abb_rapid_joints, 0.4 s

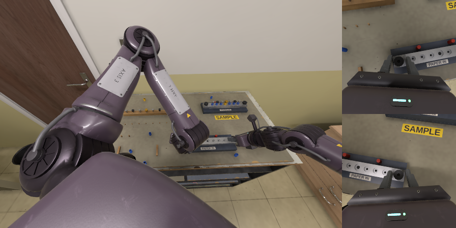R joints 90 39 -107 99 -43 -6 -86, 551 -52 79, 30 41 -86, 80 -60 0, 39. L joints 108 22 -128 134 -76 -31 44, 384 161 80, 46 19 -87, 39 -92 0, 39. Torso joints 797. Base. Head 36 50. Camera 119 45 624, 52 38 -77, 59 -81 0
T_ROB_R: MoveAbsJ [89.5,38.8,-106.9,98.7,-42.7,-5.6,-86.1], vmax, fine, tool0;
T_ROB_R: g_MoveTo 38.6;
T_ROB_L: MoveAbsJ [107.8,21.9,-128.0,133.5,-76.1,-31.0,43.7], vmax, fine, tool0;
T_ROB_L: g_MoveTo 38.7;
Set_torso [797.1];
Set_base [0.0,0.0,0.0];
Set_head [36.0,49.7];

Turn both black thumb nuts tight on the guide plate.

T_ROB_R: MoveAbsJ [92.2,31.7,-107.1,93.1,-51.9,-2.1,-82.3], vmax, fine, tool0;
T_ROB_L: MoveAbsJ [110.1,21.6,-127.6,130.3,-74.1,-21.1,49.3], vmax, fine, tool0;
